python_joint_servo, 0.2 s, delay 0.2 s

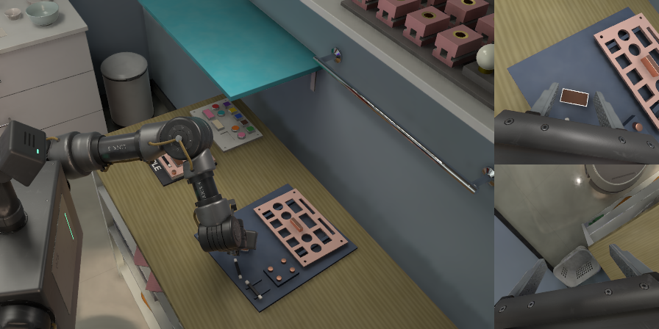R joints -18 134 22 114 -69 37 136, 416 -451 257, 0 0 -100, 0 100 0, 110. L joints 111 -9 -136 93 -76 11 75, 542 172 48, 18 55 -81, 95 -31 0, 62. Torso joints 621. Base. Camera 421 -803 1289, 10 71 -69, 99 -14 0
right.servo_j([-0.306, 2.340, 0.382, 1.985, -1.202, 0.641, 2.381])
right.gripper.move(0.110)
left.servo_j([1.930, -0.155, -2.367, 1.626, -1.334, 0.191, 1.301])
left.gripper.move(0.062)
torso.move(0.621)
base.move(0.000, 0.000, 0.000)

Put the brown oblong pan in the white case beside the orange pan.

left.servo_j([1.890, -0.164, -2.381, 1.603, -1.326, 0.167, 1.308])
